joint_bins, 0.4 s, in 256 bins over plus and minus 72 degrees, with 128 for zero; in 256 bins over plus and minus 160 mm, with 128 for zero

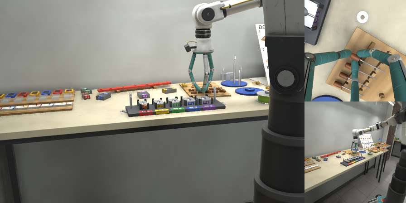R joints 50 73 -71 112 71 -76 85, 464 -420 32, 0 0 -100, 71 -71 0, 13, tips 0 -16 200, 10 5 201, -10 5 201. Torso joints 419. Base. Camera -183 697 342, 61 -75 -27, -78 -63 -3

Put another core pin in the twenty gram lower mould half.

132 116 128 144 123 114 152 0 128 128 128 128 128 128 128 128 128 128 128 128 128
